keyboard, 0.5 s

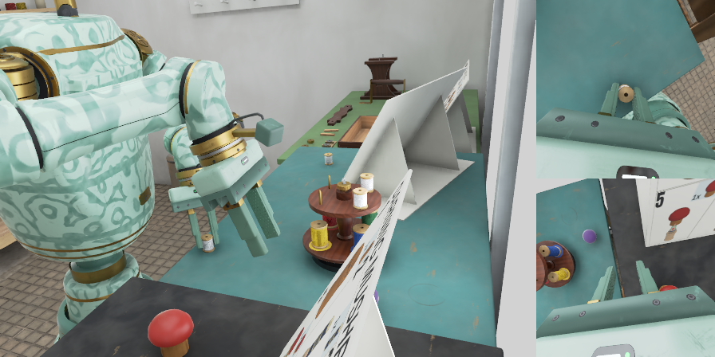R -33 287 510, 32 94 -12, -36 1 -93, 37. L -170 448 804, 11 94 -33, -94 0 -34, 24. Base. Camera 472, -3 37 93, 100 9 0

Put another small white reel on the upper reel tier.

L> d53 r59 q9 x3
